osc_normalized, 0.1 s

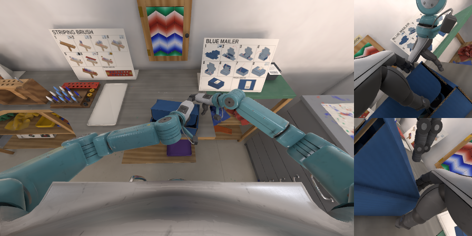R 520 -108 56, 14 17 -97, 63 74 22, 80, tips 15 -1 125, 21 94 125, 4 94 125. L 429 -52 125, 35 -14 -93, -86 35 -38, 80, tips 15 -2 125, 21 -96 127, 4 -99 126. Base. Head 0 57. Camera 115 0 582, 54 0 -84, 0 -100 0

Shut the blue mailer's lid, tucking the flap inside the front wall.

[0.000, 0.000, 0.000, 0.000, 0.000, 0.000, -0.65, 0.000, 0.000, 0.000, 0.000, 0.000, 0.000, 0.000, 0.000, 0.000, -0.011, 0.001, -0.024, 0.000, 0.000, 0.000, -0.57, 0.000, 0.000, 0.000, 0.000, 0.008, 0.001, 0.000, 0.000, 0.000, 0.000, 0.000, 0.000, 0.000, 0.000]
